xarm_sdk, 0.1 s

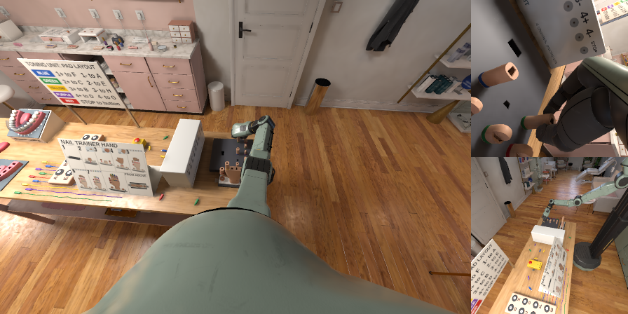R 805 -101 927, 47 -1 -88, 16 99 7, 4, tips 19 40 149, 21 74 150, 8 52 89, -13 49 79. Base. Head -6 55. Camera 102 -8 1722, 57 -6 -82, -10 -99 0
arm.set_servo_cartesian([805.0, -101.0, 927.0, 175.6, 27.9, 168.9])
arm.set_gripper_position(30)
arm.move_thumb(19.3, 40.0, 149.1)
arm.move_index(20.8, 74.1, 150.5)
arm.move_middle(8.3, 52.1, 89.2)
arm.move_ring(-13.4, 48.5, 79.4)
base.move(0.0, 0.0, 0.0)
head.move(-5.9, 55.0)

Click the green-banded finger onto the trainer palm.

arm.set_servo_cartesian([805.0, -101.0, 926.7, 175.6, 27.9, 168.9])
arm.set_gripper_position(0)
arm.move_thumb(23.3, 70.0, 136.1)
arm.move_index(26.9, 43.1, 136.5)
arm.move_middle(8.3, 52.1, 85.2)
arm.move_ring(-13.4, 48.5, 75.4)
base.move(0.1, 0.0, 0.0)
head.move(-6.1, 55.0)
